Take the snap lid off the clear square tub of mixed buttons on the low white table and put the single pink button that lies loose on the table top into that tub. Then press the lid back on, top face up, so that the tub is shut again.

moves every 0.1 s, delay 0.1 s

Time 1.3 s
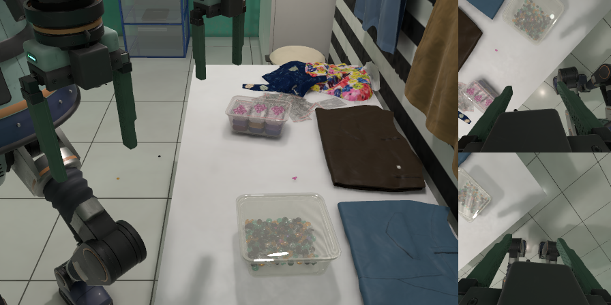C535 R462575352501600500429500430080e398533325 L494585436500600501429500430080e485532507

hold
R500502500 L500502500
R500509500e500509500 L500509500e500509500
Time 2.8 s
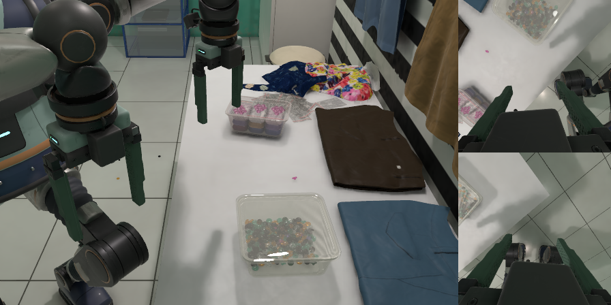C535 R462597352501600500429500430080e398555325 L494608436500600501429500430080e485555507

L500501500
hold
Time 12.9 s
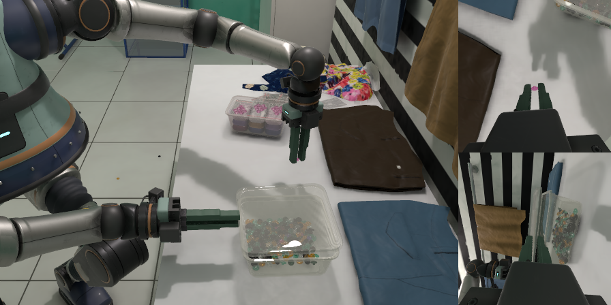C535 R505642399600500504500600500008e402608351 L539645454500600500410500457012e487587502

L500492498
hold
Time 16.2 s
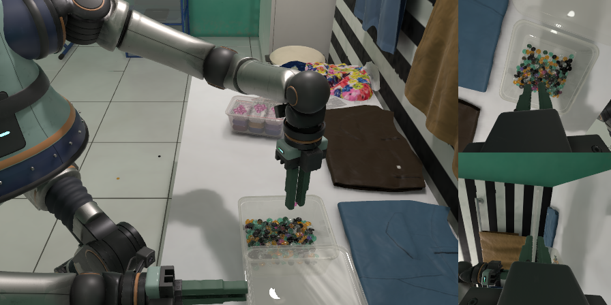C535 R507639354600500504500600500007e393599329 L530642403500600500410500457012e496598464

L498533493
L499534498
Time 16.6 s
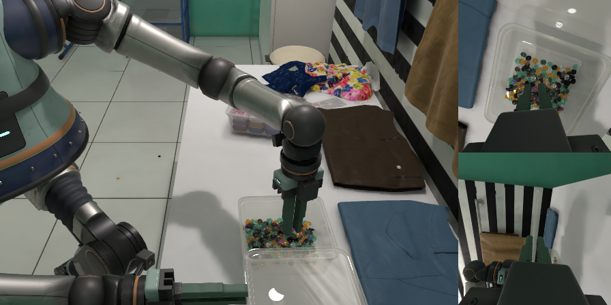C535 R507639354600501504499600500007e393599329 L530656401499600500410499457012e494603462

L500510501
hold
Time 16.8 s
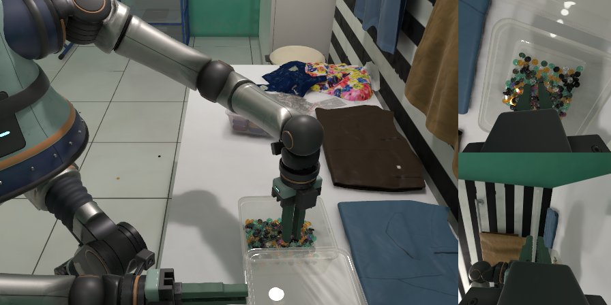C535 R507639354600500504500600500007e393599329 L530658402500600500410499457012e493604462

hold
hold
L500500500500500500510
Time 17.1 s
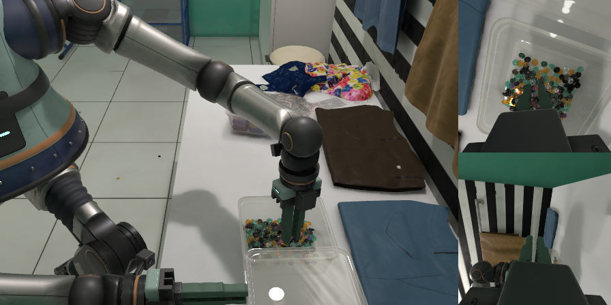C535 R507639354600500504500600500007e393599329 L530658402500600500410499457012e493604463

hold
hold
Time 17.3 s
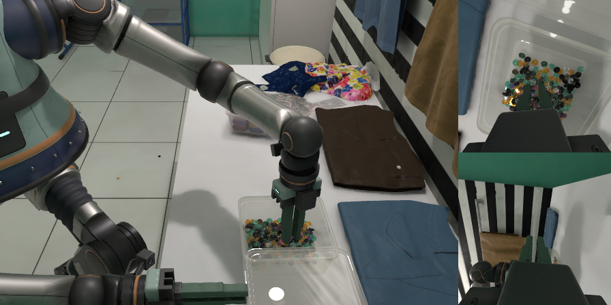C535 R507639354600500504500600500007e393599329 L530658402500600500410499457021e493604463

hold
L500499500
L500497500
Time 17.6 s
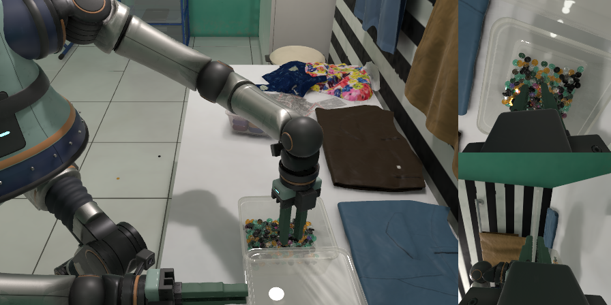C535 R507639354600500504500600500007e393599329 L530658402500600500410499457022e493604462

R500500502 L501488500
R499500507 L501474500
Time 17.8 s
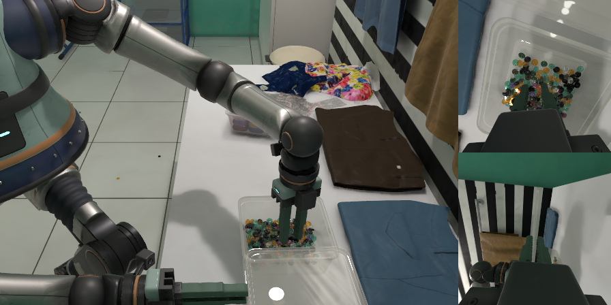C535 R507639354600500504500600500007e393599329 L529657402500600500410499457022e493603463

R499499516 L500462500
R499499526 L498455499
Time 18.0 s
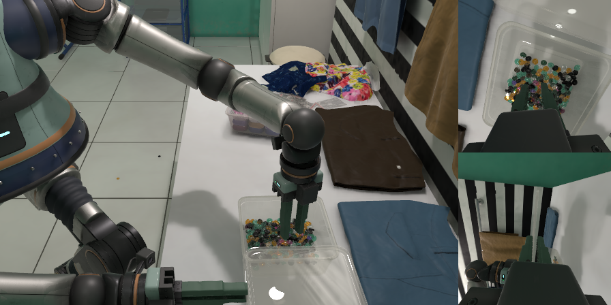C535 R507639356600500504500600500007e393599330 L530651402500600500410500457022e495601463

R498500537 L496453498e511477500
R498501545500500499500 L494458498e512473503
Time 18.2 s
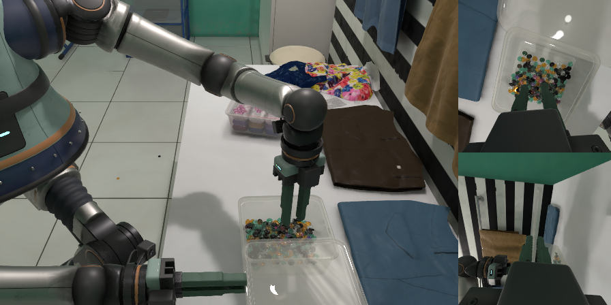C535 R507639363600501504499600500007e394601333 L529640401500600499410500457022e497596462

R498501549 L494470499e509478503
R498502550 L493485499e505487502
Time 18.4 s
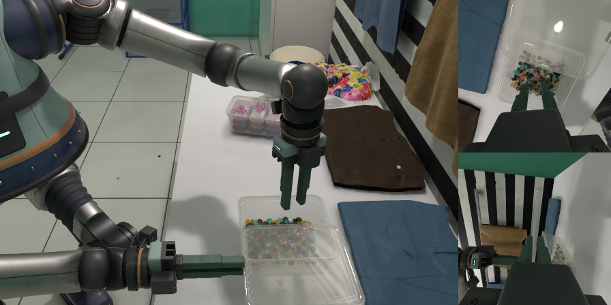C535 R506639373600500504500600500007e397604337 L528632401500600500410500457022e499591463

R499503548 L495494499e502494501
R499505544 L498499499
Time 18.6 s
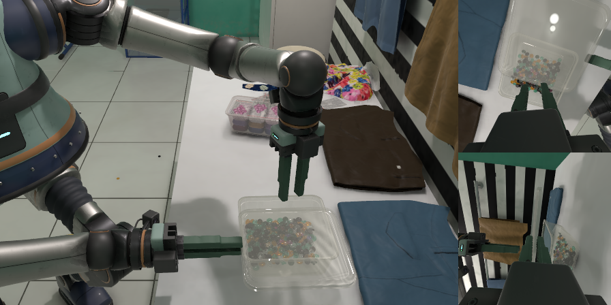C535 R506639384600500504500600500007e399606343 L526629401500600500410500457022e500590464

R498506536500499499500
R499508526
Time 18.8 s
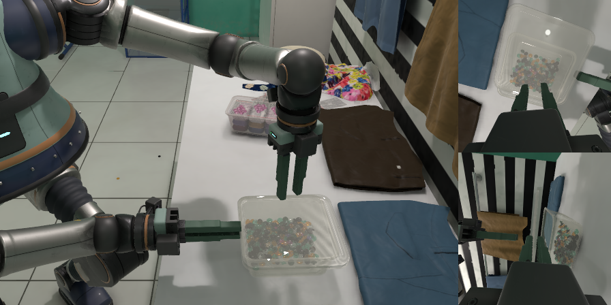C535 R506641394600500504500600500007e400609348 L526629401500600500410500457022e500590464

R500509515
R499508507
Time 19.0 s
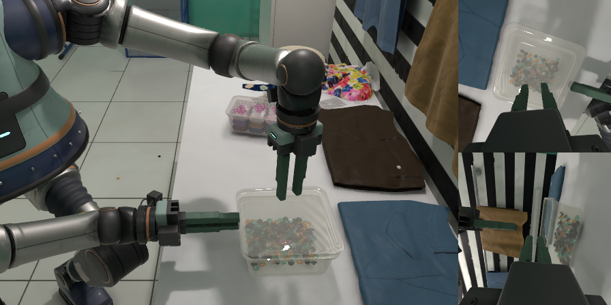C535 R505643398600499505501600500007e401610352 L526629401500600500410500457022e500590464

R499506502
R500503501
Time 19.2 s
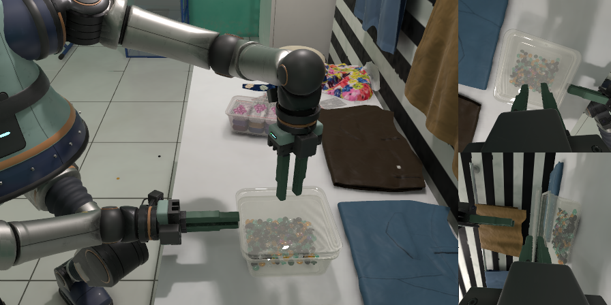C535 R505644399600499505501600500007e401611353 L526629401500600500410500457022e500590464

hold
hold
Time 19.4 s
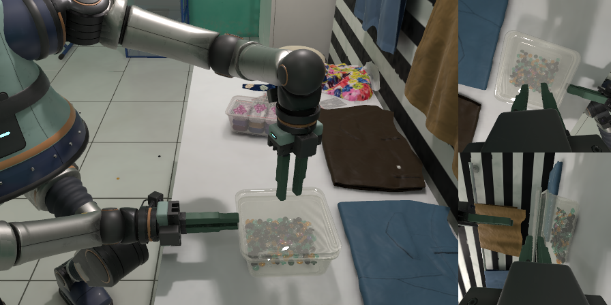C535 R505645399600499505501600500007e401611353 L526629401500600500410500457022e500590464

hold
R500501499 L500510500500500500478e500499503
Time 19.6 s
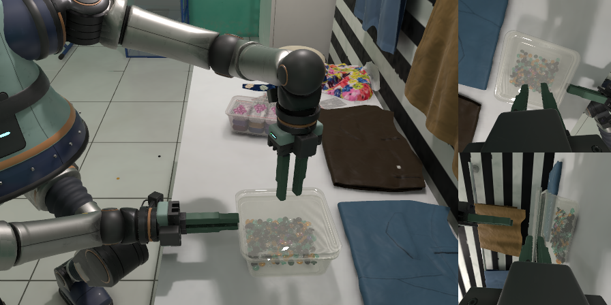C535 R505645399600499505501600500007e401611353 L526629401500600500410500457022e500590463

R501503499 L500520500e500499506
R501505499 L500526501e499503505
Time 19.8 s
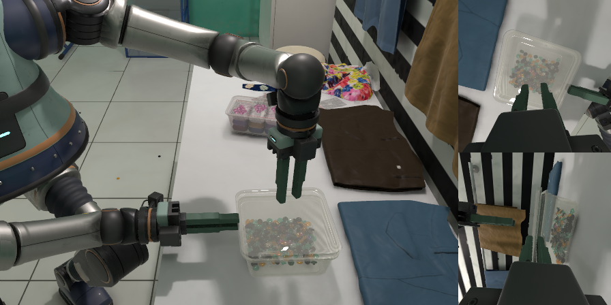C535 R505645399600499505501600500007e401611353 L526634401500600500410500457012e500589465

R500504500 L500527500
R500503500 L500523500
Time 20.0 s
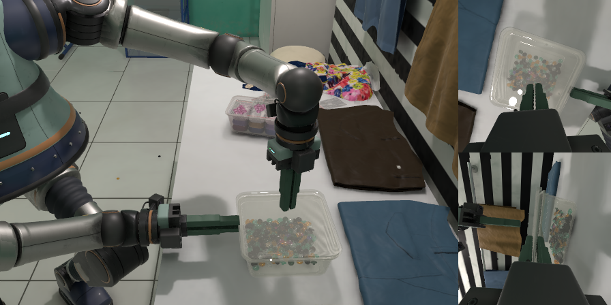C535 R505646399600499505501600500007e401612354 L526639401499600500410499457000e499591465

R500503500 L500518500
L500509500
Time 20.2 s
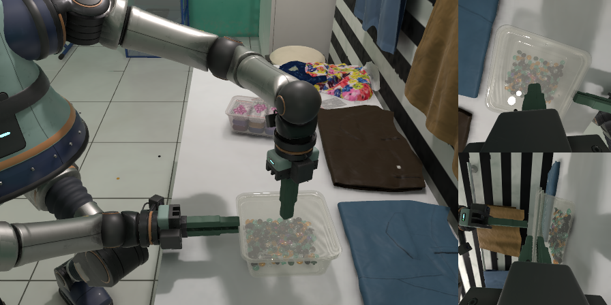C535 R506647399600499505501600500007e401612354 L526643401499600500410499457000e499592466

hold
hold
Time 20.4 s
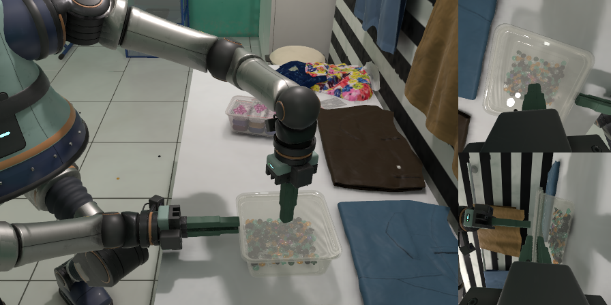C535 R506647399600499505501600501007e401612354 L526644401500600500410499457000e498593466

hold
R499501500499501501500 L500503500
L500506500
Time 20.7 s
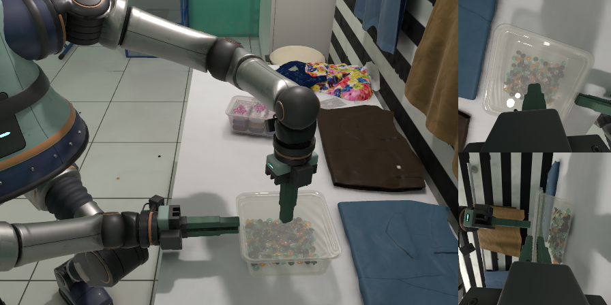C535 R506647399600499505501600501007e400612354 L526644401500600500410499457000e498593466

R500501500 L500509500
L500509500
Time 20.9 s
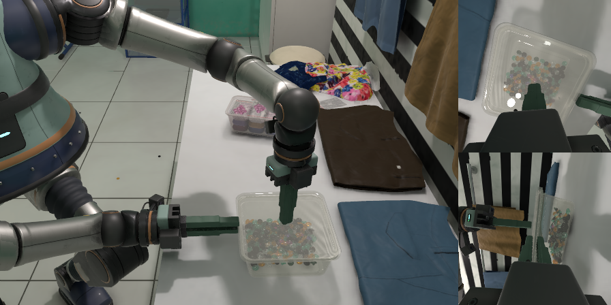C535 R505647399600499504501600500007e400612354 L526646401500600500410499457000e498594466

hold
hold
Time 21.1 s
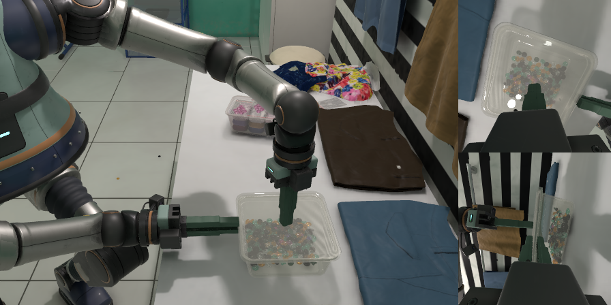C535 R505647399600499504501600501007e400612354 L526646401500600500410500457000e498594466

hold
L500506500
